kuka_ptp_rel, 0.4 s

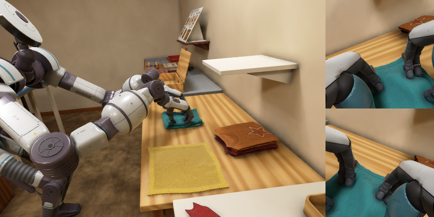R joints 97 39 -59 95 47 -67 54, 891 -121 29, 5 25 -97, 100 -1 5, 40, tips 22 29 152, 30 88 154, 6 89 155. L joints 84 15 -37 93 25 -82 44, 890 -20 32, 6 -26 -96, -100 0 -6, 42, tips 22 -27 153, 30 -88 155, 6 -90 155. Torso joints 289. Base. Camera 763 -1008 493, 5 92 -40, 99 -8 -7

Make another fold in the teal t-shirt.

R: PTP_REL {A1 -0.99, A2 1.24, A3 0.32, A4 2.99, A5 -0.61, A6 -0.83, A7 1.46}
R: GRIP(33.3)
R: SET_thumb({thumb_x 0.4, thumb_y 1.0, thumb_z 0.2})
R: SET_index({index_x 0.0, index_y -1.9, index_z -1.0})
R: SET_middle({middle_x 0.2, middle_y -1.6, middle_z 0.0})
L: PTP_REL {A1 -1.25, A2 0.58, A3 0.03, A4 2.94, A5 -0.39, A6 -1.36, A7 0.95}
L: GRIP(42.3)
L: SET_middle({middle_x 0.1, middle_y 1.0, middle_z -0.4})
